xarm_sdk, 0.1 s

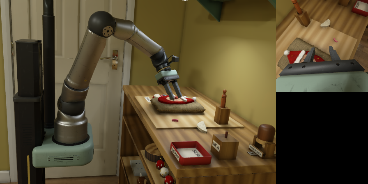R 503 -35 98, 34 -51 -79, -83 -55 0, 49. Camera 75 -1113 404, 22 94 -25, 98 -21 7
arm.set_servo_cartesian([503.1, -35.4, 98.4, -179.9, -37.5, -56.6])
arm.set_gripper_position(378)

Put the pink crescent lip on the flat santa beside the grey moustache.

arm.set_servo_cartesian([497.9, -55.3, 89.2, -180.1, -39.0, -72.0])
